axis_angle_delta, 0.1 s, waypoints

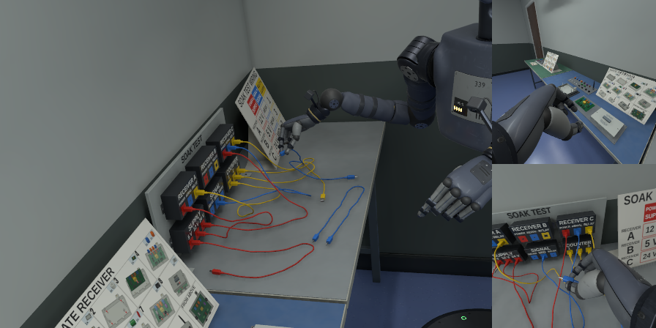R 367 -540 177, 62 25 -74, 38 -93 0, 0, tips 17 36 125, 16 57 126, 6 45 63, -10 43 56, -22 42 51. L 533 277 385, 41 -52 -75, -89 -40 -21, 11, tips 15 -28 124, 15 -65 126, 6 -43 74, -10 -40 66, -22 -39 59. Base. Camera 1181 953 953, -37 -82 -43, -87 47 -15

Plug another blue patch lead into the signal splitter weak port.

right position: 1.6 0.1 0.2; rotation: 0.01 0.01 -1.00 5.6; gripper: 0.0; thumb: 0.1 1.3 -0.4; index: 0.2 -1.3 -0.5; middle: 0.0 0.0 0.0; ring: 0.0 0.0 0.0; little: 0.0 0.0 0.0
left position: 0.0 0.0 0.0; gripper: 1.1; thumb: 0.0 0.0 0.0; index: 0.0 0.0 0.0; middle: 0.0 0.0 0.0; ring: 0.0 0.0 0.0; little: 0.0 0.0 0.0
base: 0.0 0.0 0.0
